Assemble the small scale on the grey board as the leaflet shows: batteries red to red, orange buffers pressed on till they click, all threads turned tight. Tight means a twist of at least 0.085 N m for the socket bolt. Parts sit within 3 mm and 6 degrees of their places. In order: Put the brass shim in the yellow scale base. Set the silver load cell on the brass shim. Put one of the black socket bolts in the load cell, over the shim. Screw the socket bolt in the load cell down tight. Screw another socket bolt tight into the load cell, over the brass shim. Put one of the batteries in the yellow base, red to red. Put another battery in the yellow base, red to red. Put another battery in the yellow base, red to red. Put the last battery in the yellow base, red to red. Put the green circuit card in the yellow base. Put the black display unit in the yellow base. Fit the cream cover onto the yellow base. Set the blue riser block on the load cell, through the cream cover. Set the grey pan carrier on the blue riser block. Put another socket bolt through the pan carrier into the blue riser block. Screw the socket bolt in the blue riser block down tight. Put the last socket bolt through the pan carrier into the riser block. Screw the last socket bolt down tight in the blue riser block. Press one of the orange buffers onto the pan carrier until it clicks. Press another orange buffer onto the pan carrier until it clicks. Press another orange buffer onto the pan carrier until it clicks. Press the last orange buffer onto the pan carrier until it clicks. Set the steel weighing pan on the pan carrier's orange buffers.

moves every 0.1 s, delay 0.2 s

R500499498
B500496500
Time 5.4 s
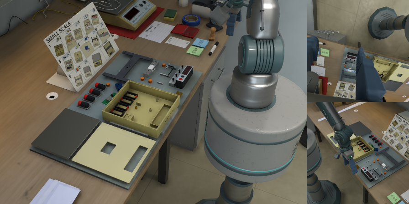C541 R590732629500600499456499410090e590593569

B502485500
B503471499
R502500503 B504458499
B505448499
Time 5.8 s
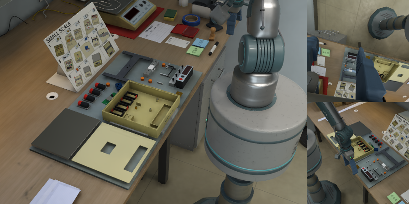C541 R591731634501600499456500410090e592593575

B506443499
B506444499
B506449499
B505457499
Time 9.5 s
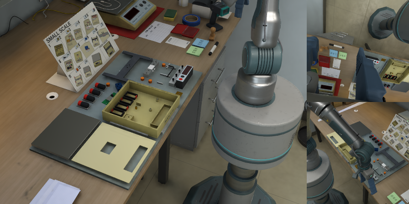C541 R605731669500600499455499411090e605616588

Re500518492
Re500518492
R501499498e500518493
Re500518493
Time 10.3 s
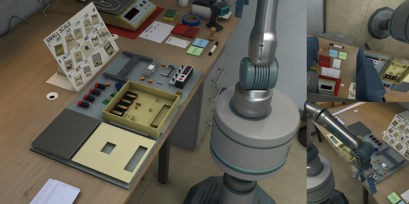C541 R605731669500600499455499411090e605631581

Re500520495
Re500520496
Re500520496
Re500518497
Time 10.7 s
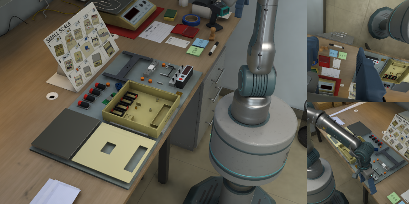C541 R605731669500600499455499411090e605640578

Re500515498
Re500513499
Re500511499
R500500498e500510499
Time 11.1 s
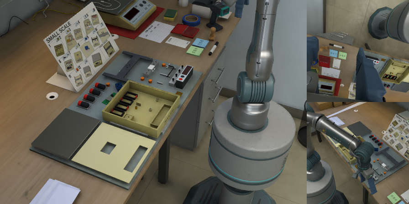C541 R605731669500600499455499411090e605647576

Re500509500
hold
R501500499e500505501
Re500505501
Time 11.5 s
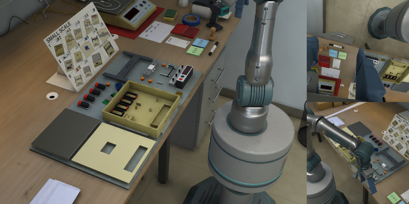C541 R605732669500600499455499411090e605650576

hold
hold
hold
hold
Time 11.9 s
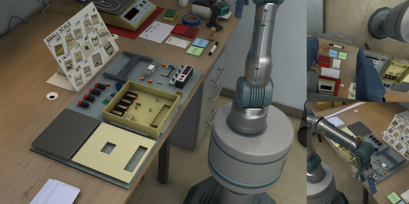C541 R605732669500600499455499411090e605651576

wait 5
R501498497
hold
hold
hold
hold
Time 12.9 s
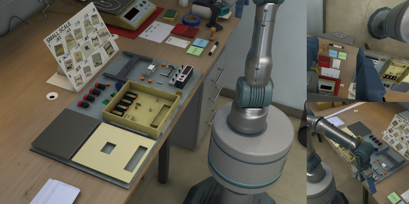C541 R606732669500600499455499411090e605651575

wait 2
R496487498500502500500
R490479496500506501460
R478493488499513501460
R468515479499520501460
R462527475499523501460
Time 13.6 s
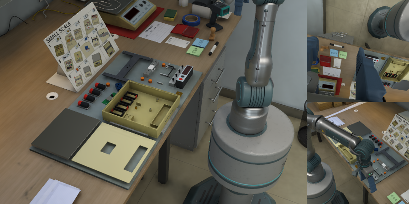C541 R603727668500600499452499413090e605651574

R461529474499523502480
R462530474499522503500
R462530474499522503500
R461529474499522503500
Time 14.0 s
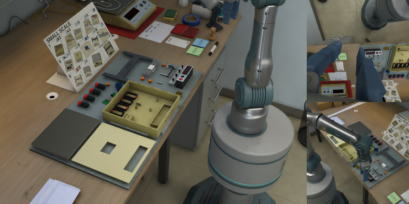C541 R586738658498600497424497435038e603650568

R461529474500523502500
R462529475500523502500
R462530475500522503500
R461530475500522504500
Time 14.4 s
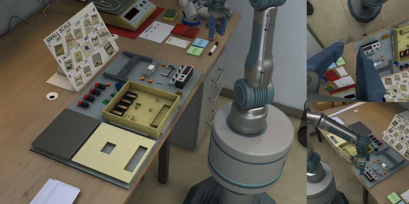C541 R570751647496600498407496464038e601650566

R461530474500522503500
R462529474500522503500
R462529475500522503500
R464531477500521503500
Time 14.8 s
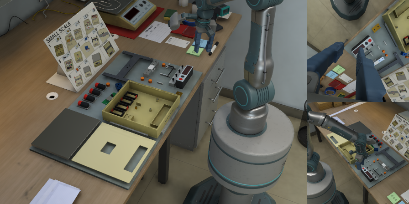C541 R553765637493600500400493496038e598650567

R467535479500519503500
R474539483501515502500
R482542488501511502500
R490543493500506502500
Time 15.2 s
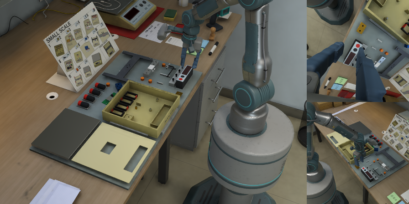C541 R539779628491600503404491526038e590652572

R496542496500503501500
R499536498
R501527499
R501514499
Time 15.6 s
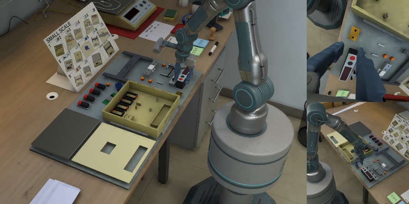C541 R535797625491600504406490534038e579657583

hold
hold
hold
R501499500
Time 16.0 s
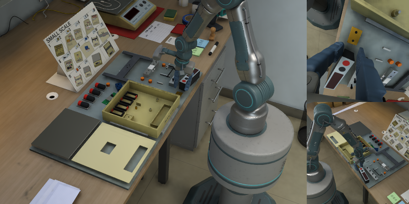C541 R535803625490599504406490534038e576658585

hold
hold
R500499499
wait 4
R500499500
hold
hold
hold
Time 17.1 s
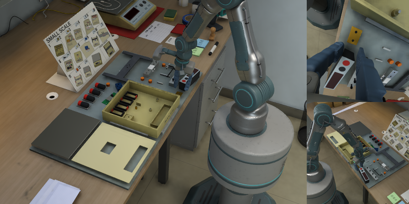C541 R535803625490599504406490534038e576658585

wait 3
R501495496500504501500
R501492493500507501500
R502498493500507500500
R502506496500505500500
R501507498
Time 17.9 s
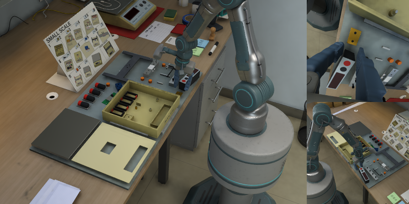C541 R535801624490599505409489539038e578657583

hold
hold
hold
hold
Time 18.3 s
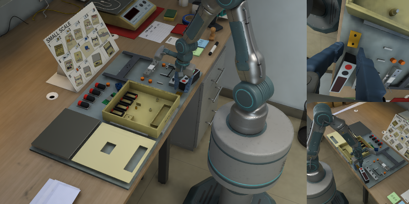C541 R535804623490599505410489542038e576658584

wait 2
R500505499
R500512500
R501514500
R501511499
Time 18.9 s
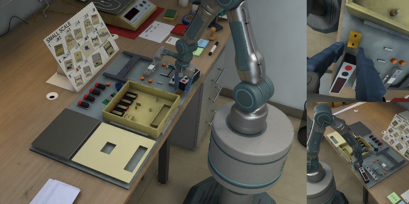C541 R535806623490599505410489542038e575659586

R502506498
R502503498
hold
hold
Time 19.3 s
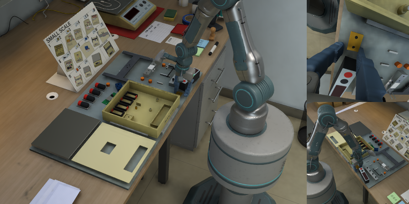C541 R535810623490599505410489542038e573660588

R500500499500500500462
hold
R501500499
hold
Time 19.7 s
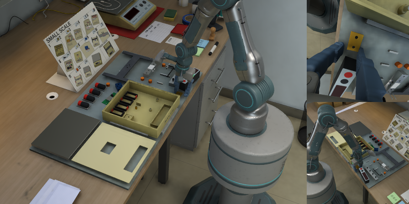C541 R535810623490599504410489542032e572661588

hold
hold
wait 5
R500486499
R498472498
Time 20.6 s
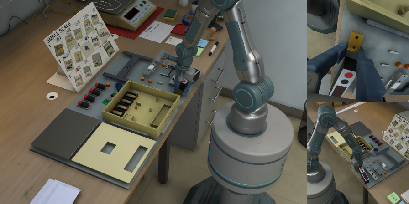C541 R535810623490599504410489542029e572661588

R491461492
R481460486
R470470478
R462483472
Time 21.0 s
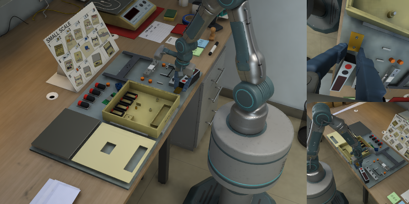C541 R533798621490599505410489543029e580655578

R458493470
R457497469
R457499468
R457498468
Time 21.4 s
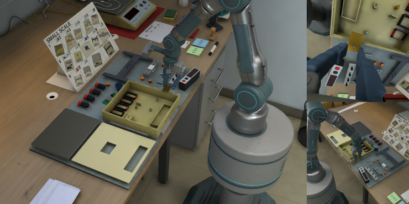C541 R519791611491599506410489543029e577655573

R457499468
R457499468
R457500469
R459502470499500500500
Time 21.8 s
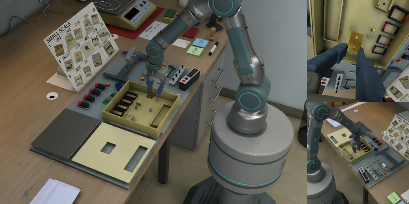C541 R498791597491599506410489543029e565658569

R464512473
R472522479499500501500
R484526488
R494523495
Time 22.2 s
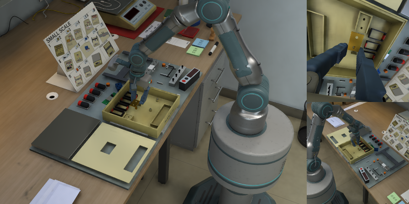C541 R482795585492600506410490543029e553664566

R500514499
hold
hold
hold
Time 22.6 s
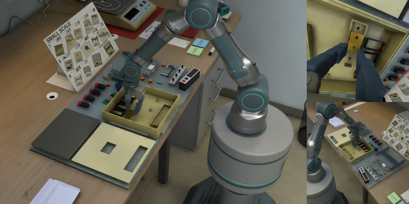C541 R478803582491599505410489543029e548667566

hold
hold
R501499501
hold
R501499501
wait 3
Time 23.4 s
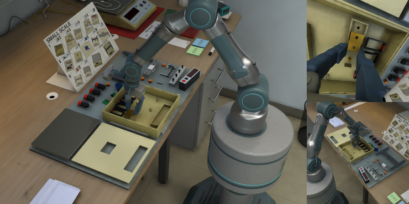C541 R479803583491599505410489543029e548667567

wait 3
R502500501500500499500
R502502501
R502504500499500499500
R501505500
R501504500
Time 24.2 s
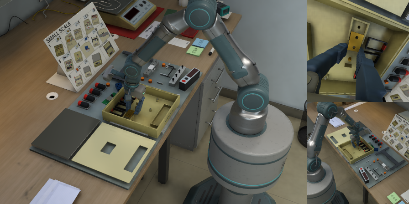C541 R479804583492600504410491543029e547668567

R501503500
R501501500
hold
hold
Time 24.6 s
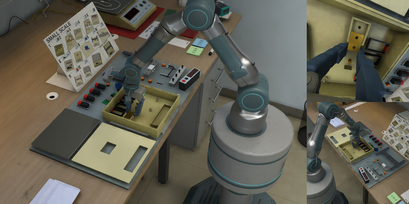C541 R479806583492600504410491543029e546669567

R501499500500500500510
R501499500500500500509
hold
hold
hold
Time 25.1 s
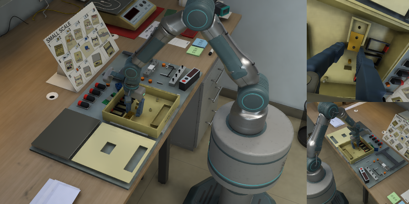C541 R479806583492600504410491543038e546669567

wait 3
R501489499
R501481496
R504485486501500501500
R506496478501500502500
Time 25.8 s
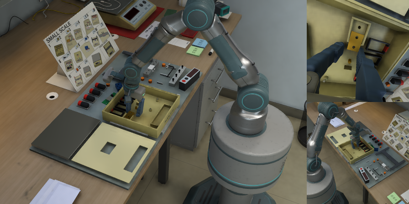C541 R479804583492600504410491543038e548667566

R505504480
R503508488
R500507492
R498502493
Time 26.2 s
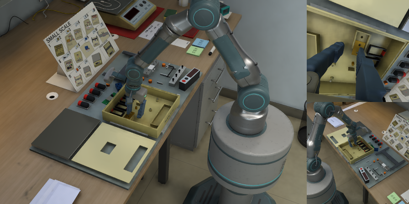C541 R481803575491599505410489543038e549666563

R497502491
R496503490
R496503490
R497503491
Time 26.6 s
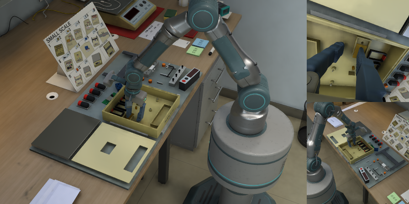C541 R479804572490599506410489543038e548667561

R498502494
R500502497
R500501498
hold
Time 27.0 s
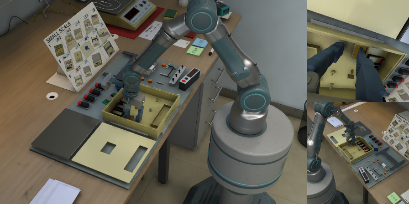C541 R478804569491599506410489543038e547668560

hold
R501493499
R501485499
R501480500
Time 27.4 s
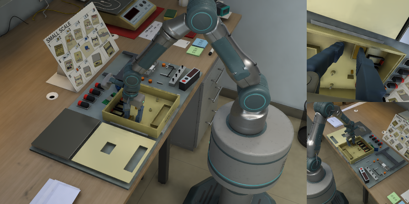C541 R478804569491599505410489543038e547667560

R501482500
R501490501
hold
hold
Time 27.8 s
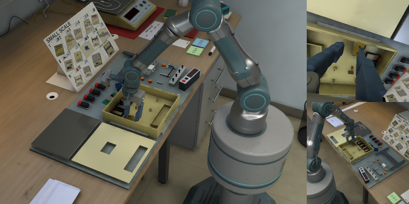C541 R478797569491599505410489543038e551665559

hold
R501498500
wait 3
R501486503
R503474509500500500503
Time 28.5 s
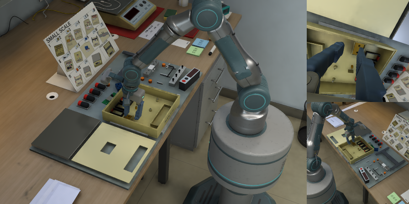C541 R478797569491599505410489543038e551665560

R507476525
R511487541499500499500
R512495551499500498500
R512498553
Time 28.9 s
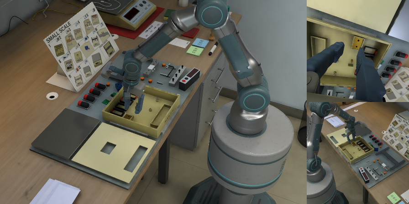C541 R479790574490599505410489543039e556662561

R513500552500500499500
R513500552500500498500
R513500552500500498500
R512501552
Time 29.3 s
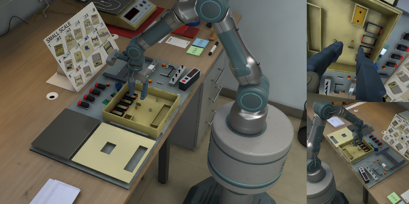C541 R484789598493600503410492543041e558663573

R513500552500500499500
R513500552500501498500
R512500552500501498500
R512500551500500498500
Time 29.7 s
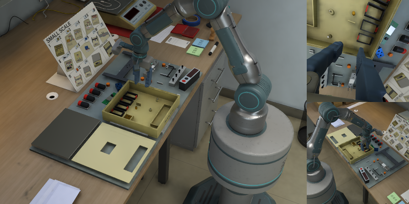C541 R489789620495600501410495543041e557666584

R513500551
R513500551501500499500
R512500551500500498500
R512501551
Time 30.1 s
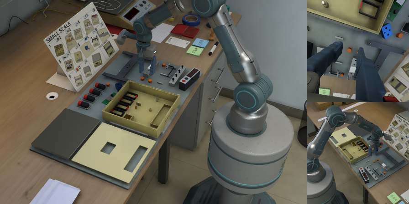C541 R494790643497600500410498543041e557671595

R511503550500501498500
R511505545
R507512529
R504517512
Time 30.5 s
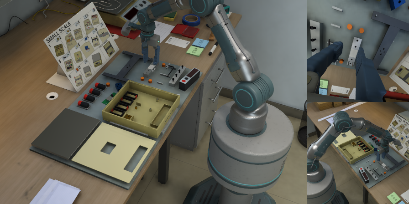C541 R499791665500600499410501543041e556679607

R501512501
hold
hold
hold
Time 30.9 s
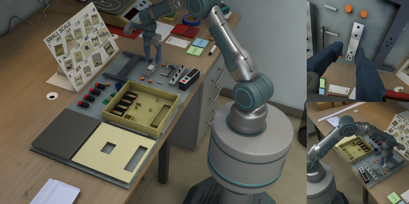C541 R500797670500600499410501544041e555682610

R500499499
hold
R499499498
hold
R500498498
hold
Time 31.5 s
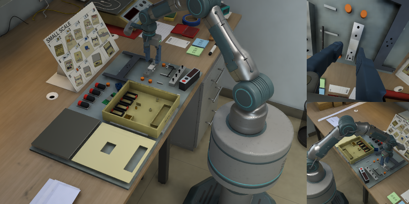C541 R500797670500600500410500544041e555682610

hold
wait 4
R500507499500499500500
R501516499
R501520499
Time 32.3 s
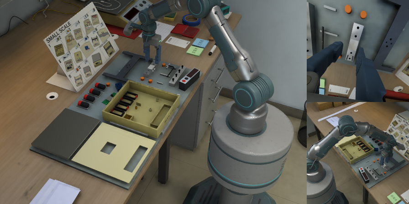C541 R500797670500600500410500543041e555682610

R501518499
R500516499
R501515499
R501510498
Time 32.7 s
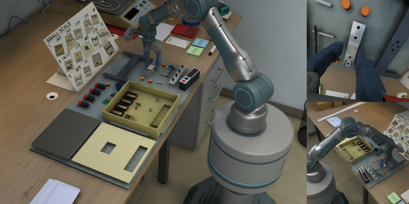C541 R500807670500600499410501543041e552686613

R502504498
hold
hold
R500499499500500500460
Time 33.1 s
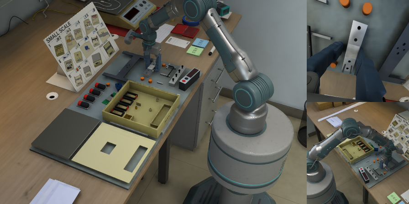C541 R500810670500600499410501543041e552687613

hold
hold
hold
hold
hold
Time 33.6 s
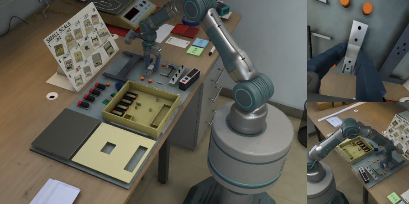C541 R500810670500600499410501543029e552687614

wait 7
R501498499
hold
hold
hold
hold
hold
R501483498
R500468495
R497457485
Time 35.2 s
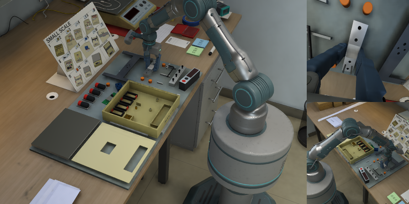C541 R500810670500600499410501543029e552686613

R494458472
R490469459501500499500
R488484450
R486494446
